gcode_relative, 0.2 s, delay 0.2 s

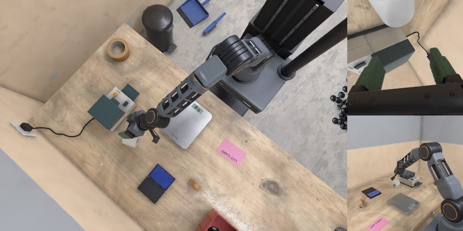R 646 -222 1023, 54 -50 -68, 84 35 40, 80. Camera 605 3 1967, -13 -11 -99, -65 76 0

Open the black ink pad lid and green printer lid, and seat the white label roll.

G91 G1 X-23.4 Y-26.6 Z1.2 A7.1 B-5.4 C-1.6 S41.9
